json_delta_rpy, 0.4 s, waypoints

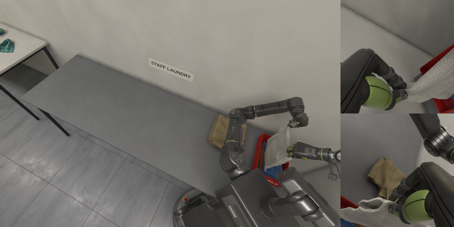R 397 118 373, 15 14 -98, -64 77 1, 0, tips 13 36 125, 20 51 125, 1 51 127, -12 47 122, -27 49 110. L 557 257 375, 17 14 -98, -68 73 -1, 0, tips 15 -35 125, 21 -49 125, 7 -49 126, -12 -47 122, -28 -49 110. Base. Camera -389 146 1215, 28 48 -83, 91 -42 7

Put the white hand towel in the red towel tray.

{"right": {"position": {"x": -9.8, "y": 6.6, "z": -4.0}, "rotation": {"roll": -0.1, "pitch": 0.1, "yaw": -2.3}, "thumb": {"thumb_x": 6.1, "thumb_y": 35.3, "thumb_z": -16.7}, "index": {"index_x": -0.7, "index_y": -16.9, "index_z": -8.0}, "middle": {"middle_x": 3.7, "middle_y": -12.7, "middle_z": -6.7}}, "left": {"position": {"x": -3.9, "y": 1.2, "z": -4.4}, "rotation": {"roll": 0.4, "pitch": 0.1, "yaw": -1.8}, "thumb": {"thumb_x": 4.7, "thumb_y": -36.9, "thumb_z": -17.7}, "index": {"index_x": -2.4, "index_y": 17.9, "index_z": -8.1}, "middle": {"middle_x": -2.1, "middle_y": 9.5, "middle_z": -5.0}, "little": {"little_x": 0.1, "little_y": 0.0, "little_z": 0.0}}, "base": {"forward": -0.3, "left": 0.3, "turn_left": 0.0}}
